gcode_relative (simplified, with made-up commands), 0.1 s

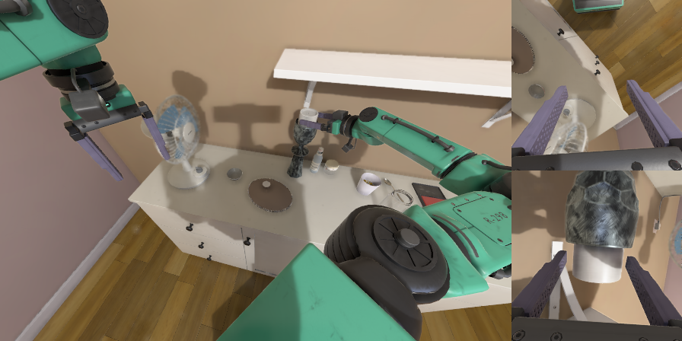R 425 -601 1138, 96 -9 -28, 9 100 0, 80. L 450 -41 1237, 0 0 -100, 0 100 0, 80. Camera 115 -55 1477, 52 -45 -73, -65 -76 0

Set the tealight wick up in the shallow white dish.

T1 G91 G1 X-20.7 Y5.3 Z-0.5 A0.6 B0.9 C-0.6 S79.8
